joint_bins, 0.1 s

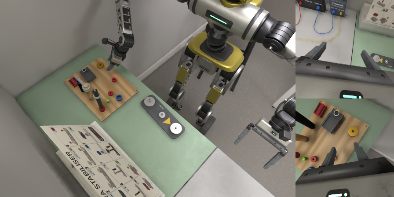R joints 49 74 -79 118 -146 77 108, 392 -405 70, 33 -41 -85, -78 -62 -1, 56. L joints -22 68 30 128 -119 66 21, 428 383 245, 69 -6 -72, -10 -99 -1, 110. Torso joints 472. Base. Camera 824 224 1004, -38 -31 -87, -64 77 1

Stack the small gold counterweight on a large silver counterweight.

126 130 129 120 130 124 131 130 128 128 129 128 128 128 128 255 128 128 128 128
